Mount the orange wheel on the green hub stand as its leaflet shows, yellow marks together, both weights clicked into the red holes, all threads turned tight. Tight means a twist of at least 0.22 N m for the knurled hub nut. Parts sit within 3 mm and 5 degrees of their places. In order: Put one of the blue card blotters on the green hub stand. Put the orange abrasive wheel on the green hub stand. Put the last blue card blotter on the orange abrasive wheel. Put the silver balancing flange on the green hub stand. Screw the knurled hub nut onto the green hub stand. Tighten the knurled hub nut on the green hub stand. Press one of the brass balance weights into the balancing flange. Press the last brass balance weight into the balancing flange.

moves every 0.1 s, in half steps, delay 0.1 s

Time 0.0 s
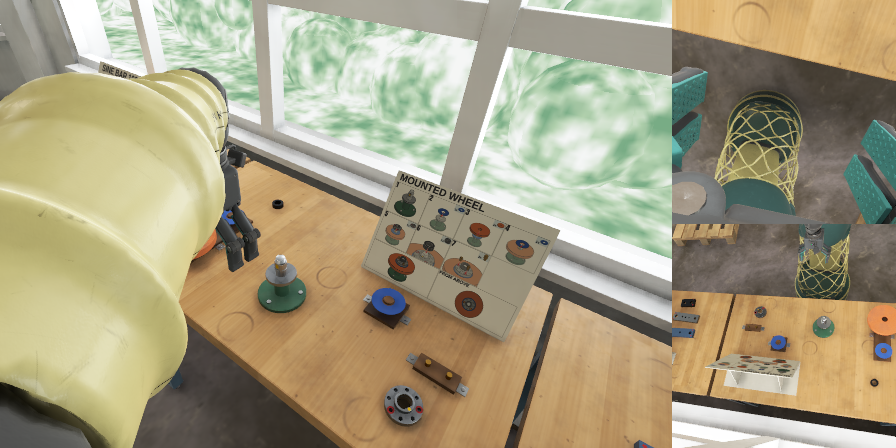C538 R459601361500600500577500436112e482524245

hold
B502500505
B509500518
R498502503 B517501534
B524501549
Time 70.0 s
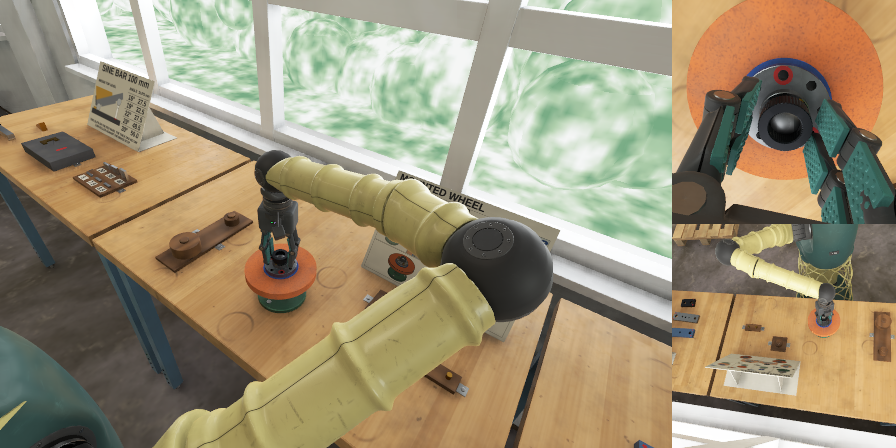C538 R476654414500600500401500516038e549572323

R501500498500500500490
R501500498500512500490
R501500498500550500490e495488497
R501500498500586500500
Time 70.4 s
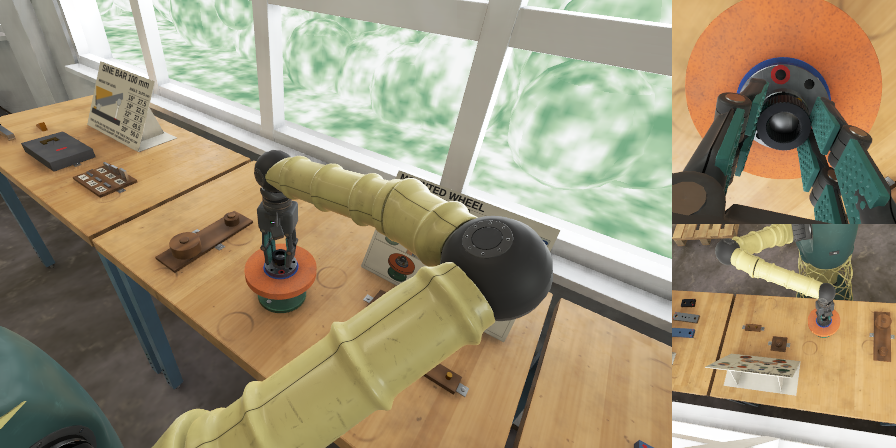C538 R475654414500600500403500524037e549572323

R501500498500604500500e483466494
R503500499500606500500
R503500499500606500500e477464495
R503500499500606500500
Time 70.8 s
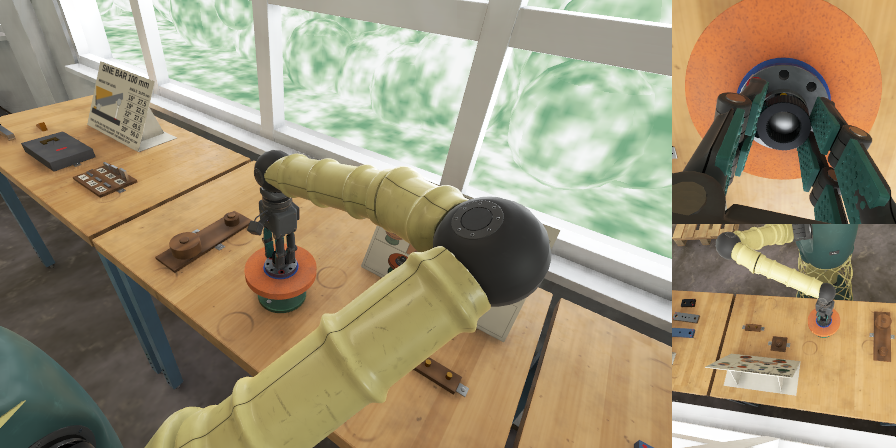C538 R475654414500600500446500584037e545565322

R503500499500610500500
R503500499500610500500e468454494
R503500499498612499500
R504500498498612499500e460450496
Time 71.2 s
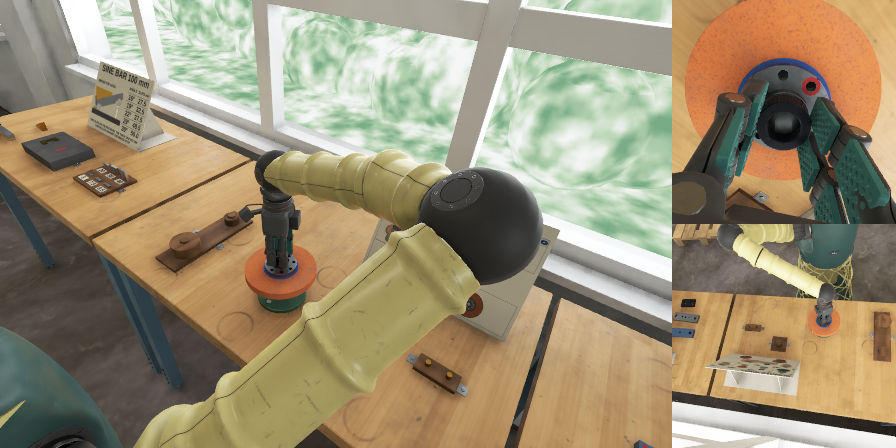C538 R475654414500600500524500597037e539556321

R502500497498612499500
R502500497498612499500e449448499
R502500497498614499500
R502500497498614499500e436444500
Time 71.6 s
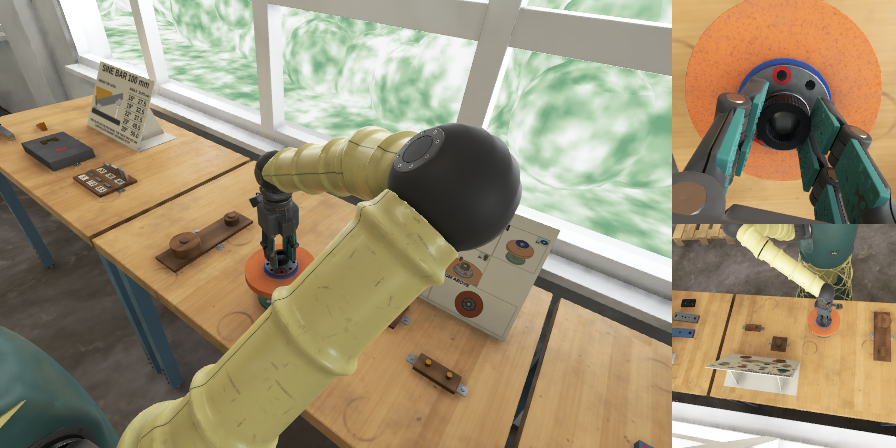C538 R475654414500600501588500547037e530545320

R502500497497612501500
R502500497497612501500
R502500497497612501500e420446507
R502500497498612499500
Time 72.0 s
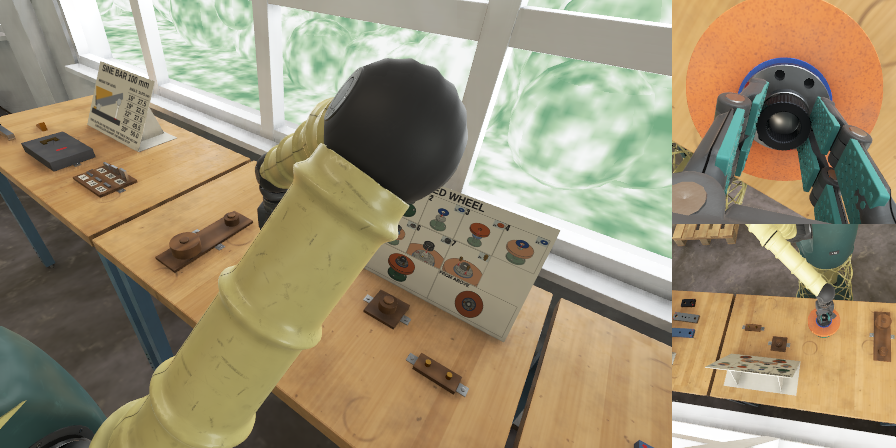C538 R475654414499600501594501466037e515533320

R502500497498612499500e409452509
R502500497498612499500
R502500497498612499500
R502500497498614499500e393464516
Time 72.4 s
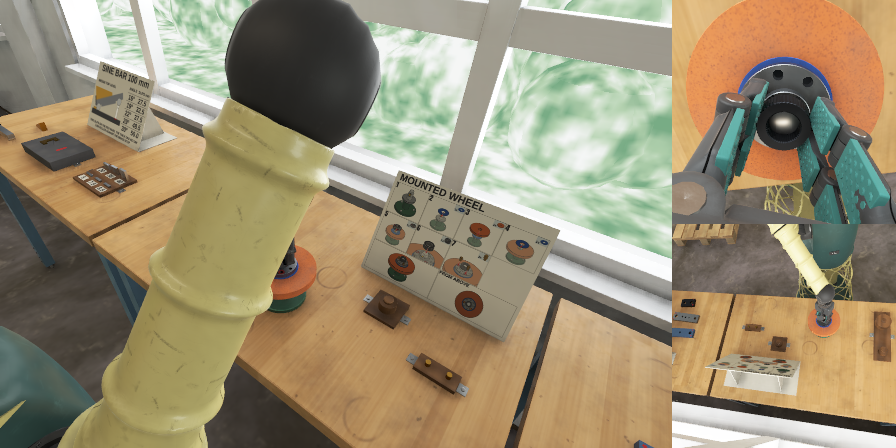C538 R475654414499600501538501408037e496523322

R502500497497612498500
R502500497497612498500e390478521
R502500497497612498500
R504500498497612498500e386490523
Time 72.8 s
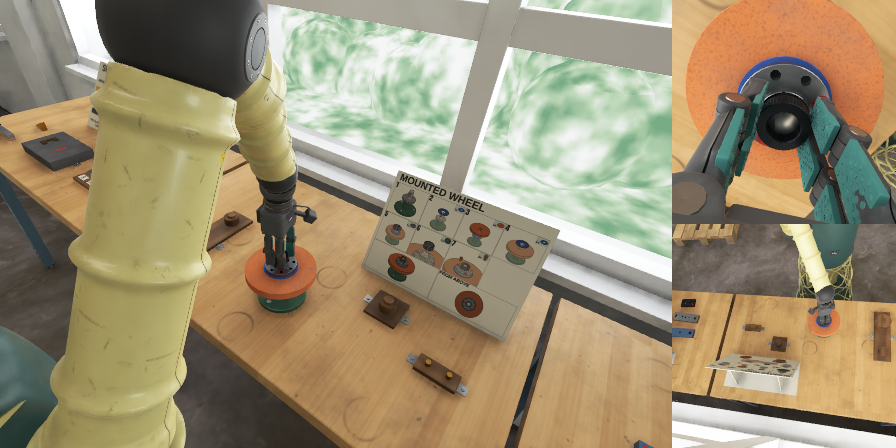C538 R475654414499600501457501410037e474516325

R504500498497612498500
R504500498497612498500e388500529
R504500498497612498500
R504500498498610499500e391514531
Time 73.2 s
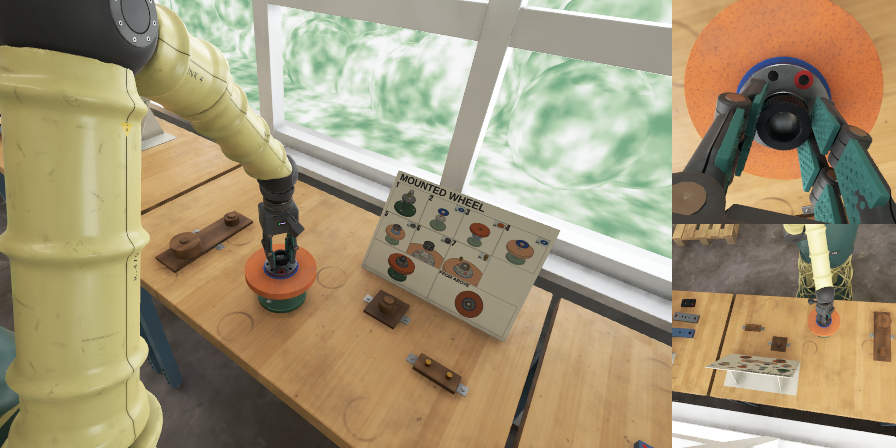C538 R475654414499600501404499471037e452515330

R504500498499576497500
R504500498499532497500
hold
hold
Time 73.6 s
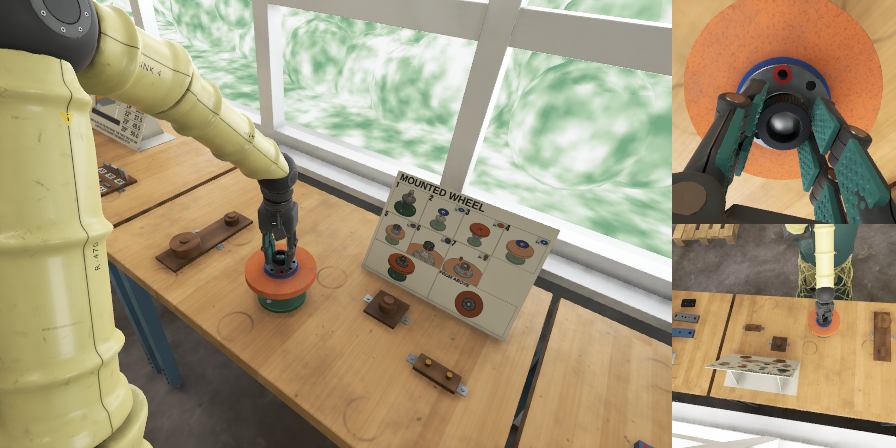C538 R475654414499600501401499515037e437517334

R504500498499500497515
hold
hold
R500498500498500499500
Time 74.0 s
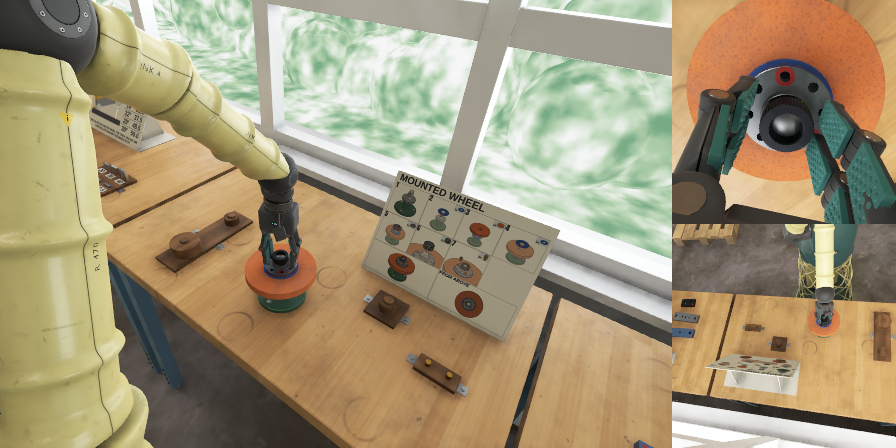C538 R476655414500600501401500515052e436517334

R500498500498484499500
R500500500500440500500e559490485
R500500500500404500500
R503500499500392500500e606490474
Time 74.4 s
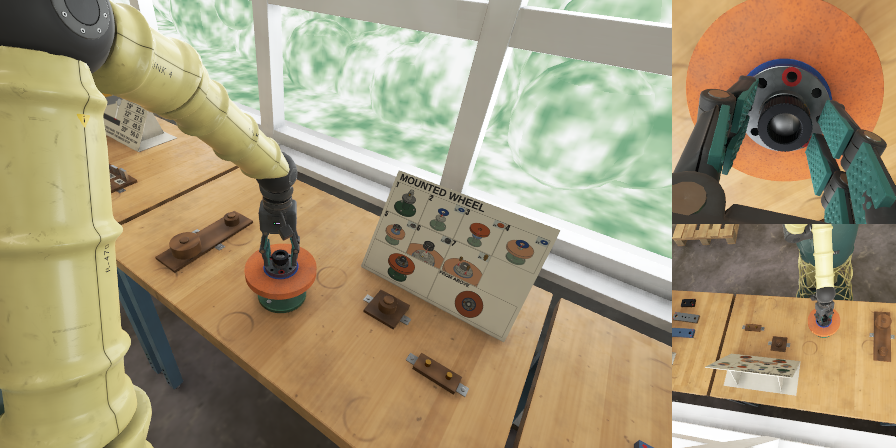C538 R475654414500600500401500485052e441516333

R500500500499392502500
R497500501499392502500
R497500501500390500500e606510477
R498500499500388500500
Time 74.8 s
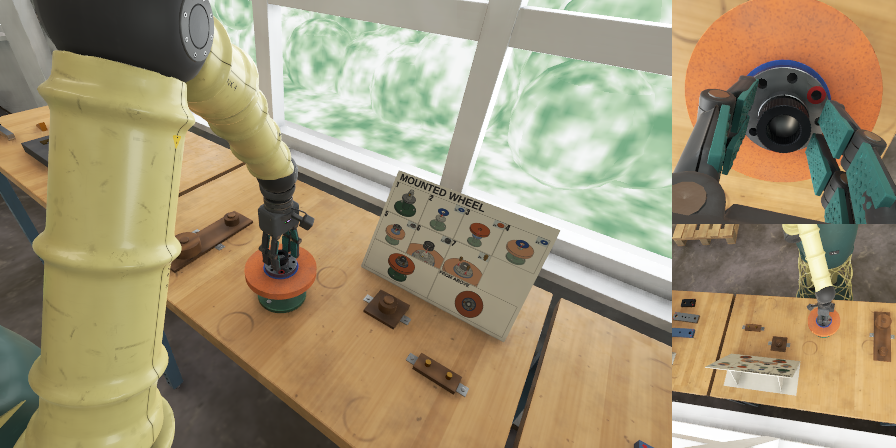C538 R476655414500600500445500417052e463515328

R501500498499392502500
R500498500499392502500e607526484
R499500502500392500500
R499500502502390501500e603540487
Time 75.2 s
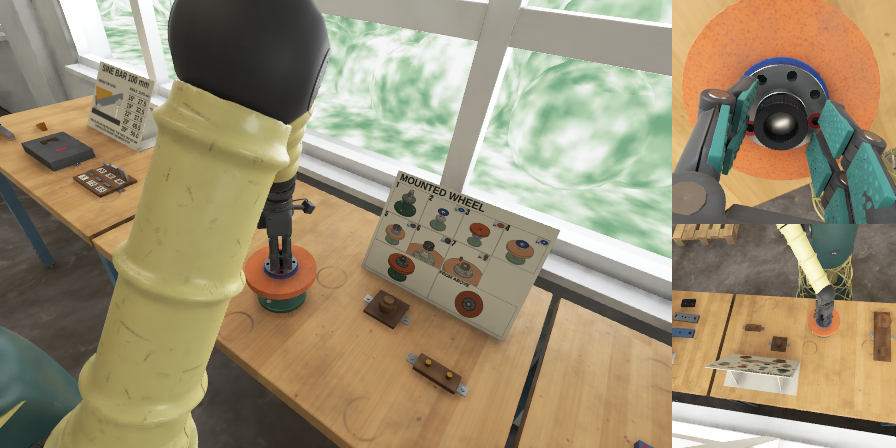C538 R476654414500600500525500403052e486519323

R497500501501392503500
R498500499500390500500e598550491
R500500500500390500500
R500500500500390500500
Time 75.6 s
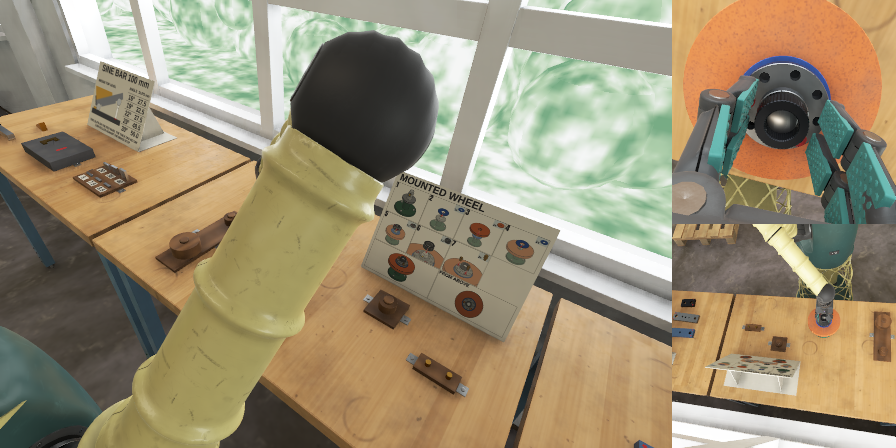C538 R476654414500600500589500453052e508529321

R498500499500390500500e577556498
R498500499500388500500
R500502500500392500500e564558500
R499500502500392500500
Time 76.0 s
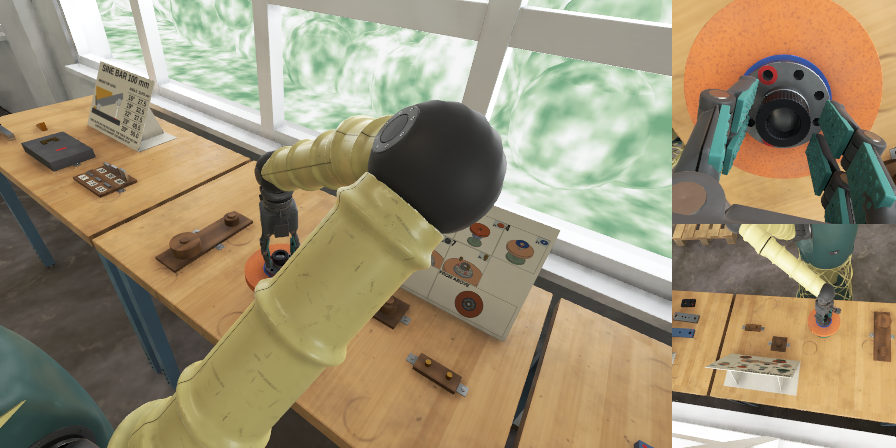C538 R476654414500600500594500534052e525540320

R497500501500390500500e554556503
R498500499500390500500
R500502500500390500500e543552503
R499500502500390500500
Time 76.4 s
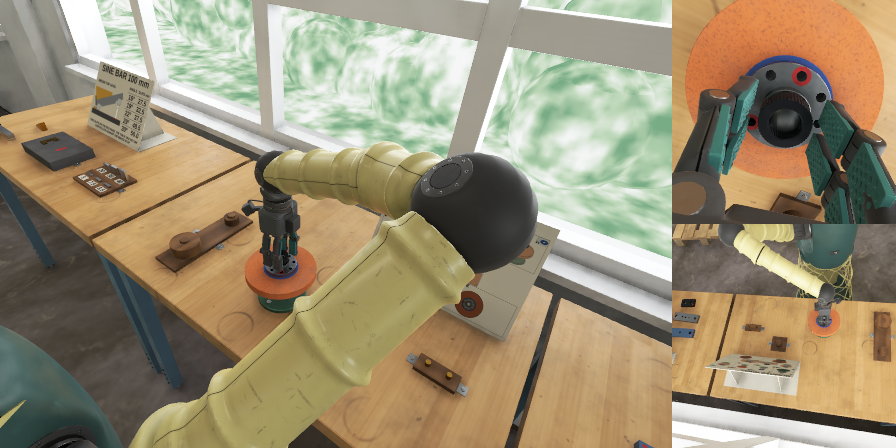C538 R476654414500600500537500593052e536552321

R498500499500392500500e536548503
R498500499500394500500
R500500500500394500500e528544504
R499500502500394500500
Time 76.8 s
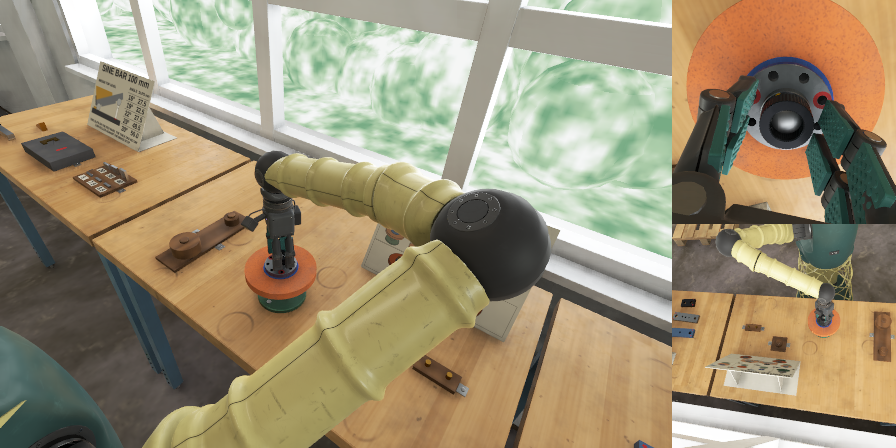C538 R476654414500600500458500591052e544562321

R498500499500396500500
R498500499500396500500e522540507
R498500499500404500500
R500502500500438500500
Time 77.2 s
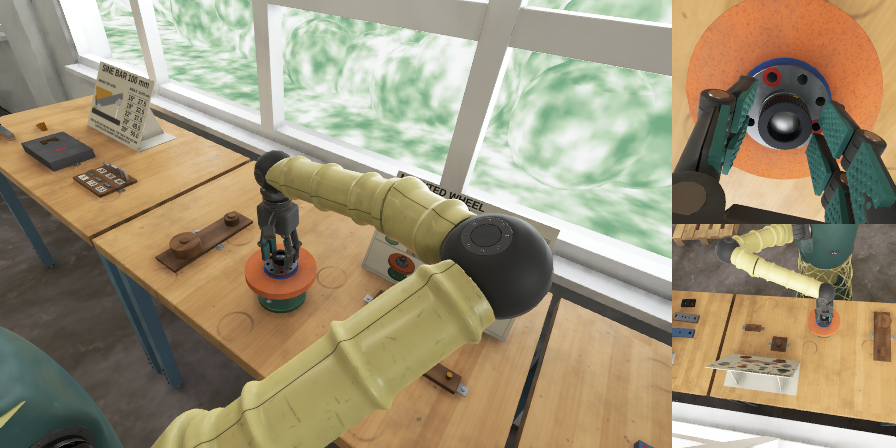C538 R476654414500600500406500534052e549571322

R499500502500478500500
hold
hold
R500500500500500500460
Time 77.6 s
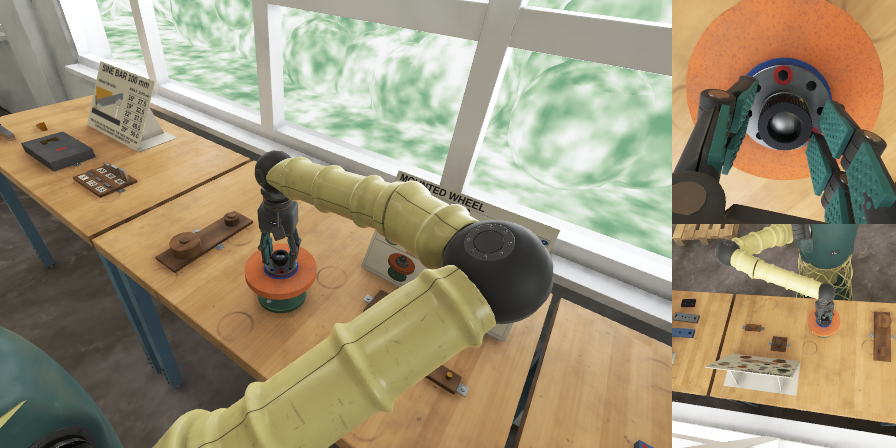C538 R476654414500600500401500516052e550573323

R500500500500500500460
R498500499500500500460
R501500498500500500462
R501500498500508500500
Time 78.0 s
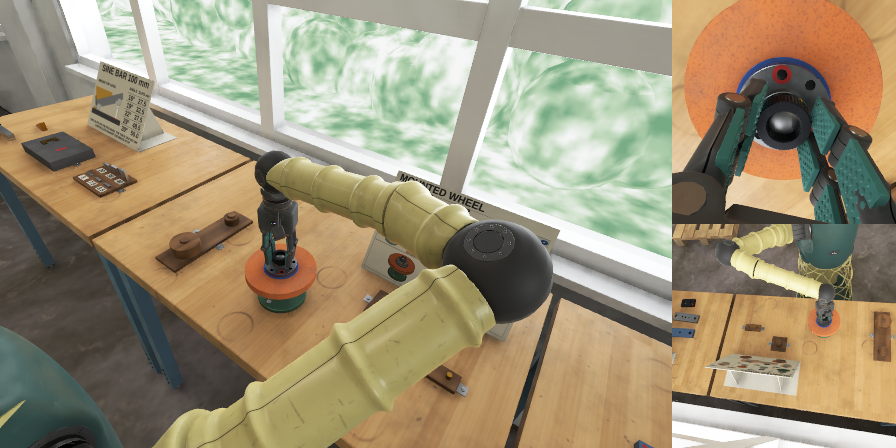C538 R475654414500600500401500516037e550573323

R501500498500544500500
R501500498500584500500e488476497
R501500498500604500500
R501500498500606500500e480466494
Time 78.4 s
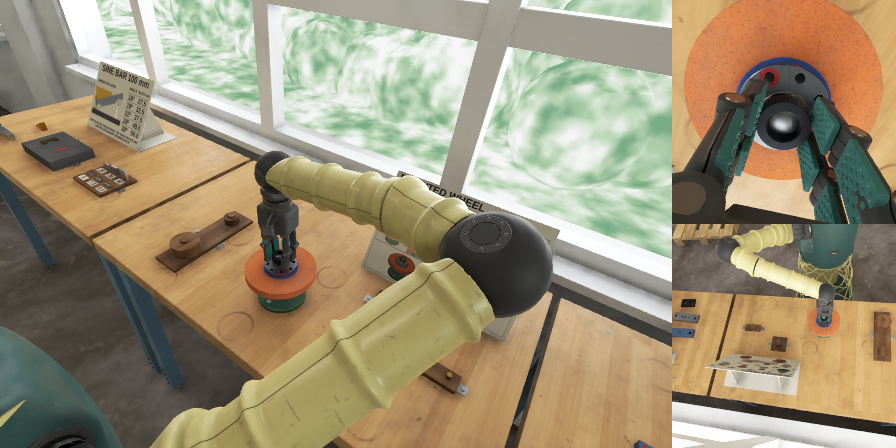C538 R475655414500600500417500555037e549570323

R501500498498606499500
R501500498498606499500e474462496
R501500498498610499500
R501500498498610499500
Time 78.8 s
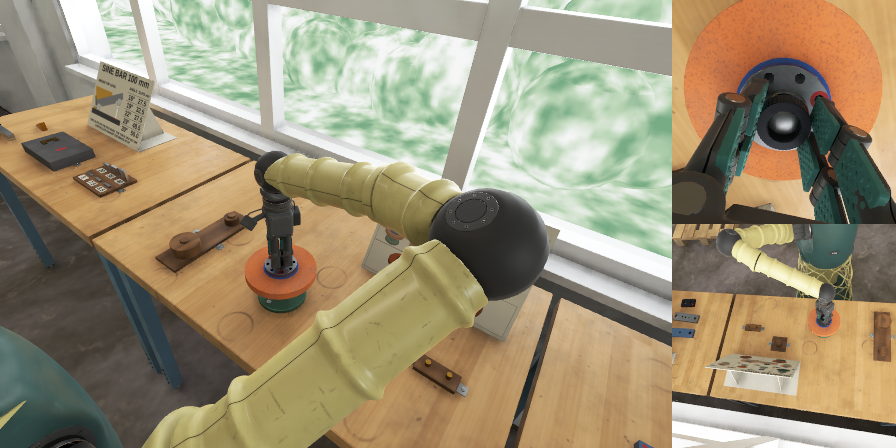C538 R475655414500600501481500598037e544562322

R501500498498612499500e466452498
R501500498498614499500
R502500497497612501500e457450497
R502500497497612501500
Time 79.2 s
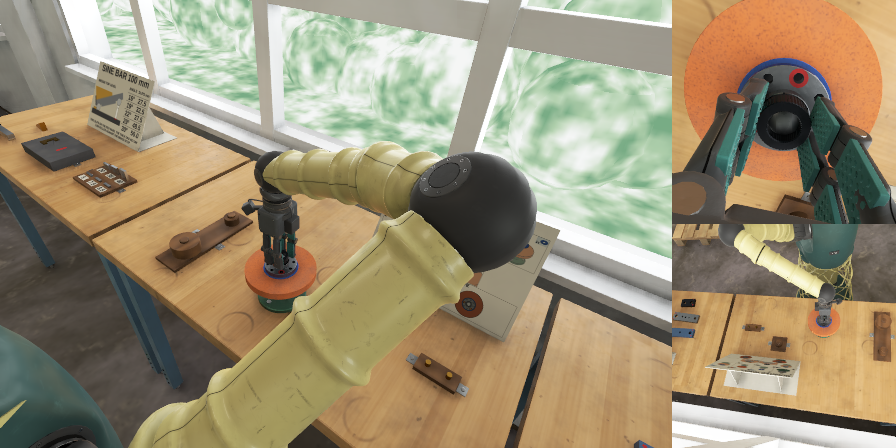C538 R475655414500600501560499580037e536552321

R502500497497612501500e446448499
R502500497498612499500e442448502
R501500498497614501500
R502500497497614501500e427444504
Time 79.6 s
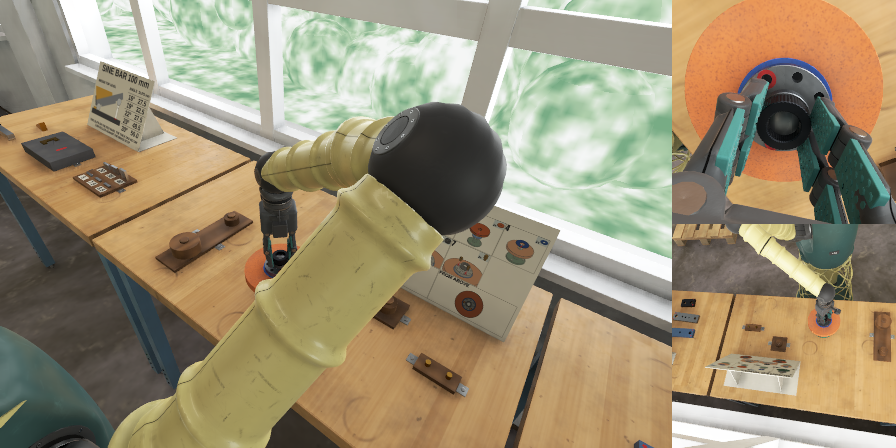C538 R475655414500600501600500510037e525541320

R502500497498614499500
R502500497498612499500e415446508
R502500497498610499500
R502500497497612498500e403454512
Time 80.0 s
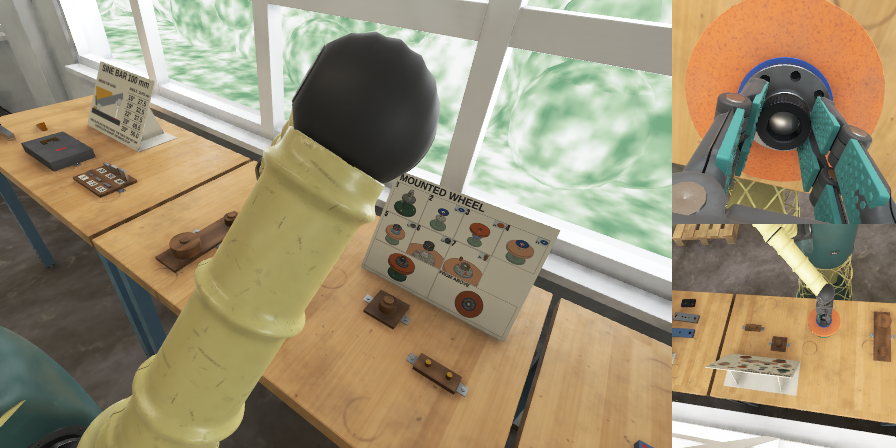C538 R475655414499600501574501433037e508529321

R502500497497614498500
R502500497497612498500
R502500497497612498500e391466519
R502500497497612498500
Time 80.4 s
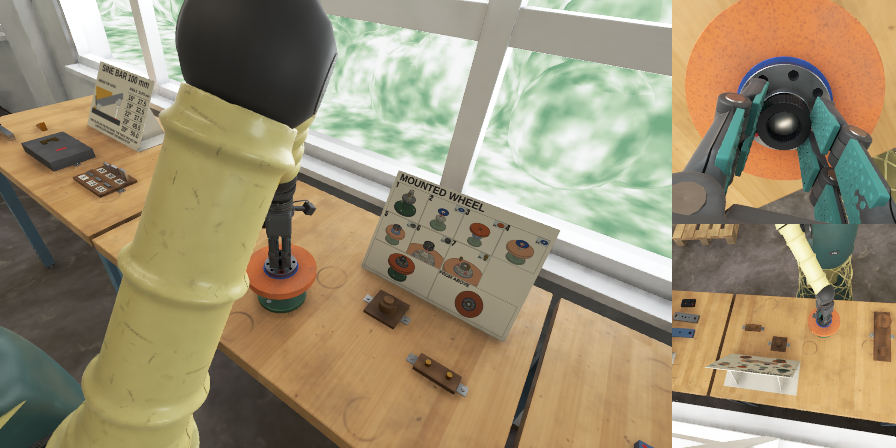C538 R475655414499600501500501400037e488520323

R504500498497614498500e387478522
R504500498497612498500
R504500498497612498500e387492526
R504500498497612498500
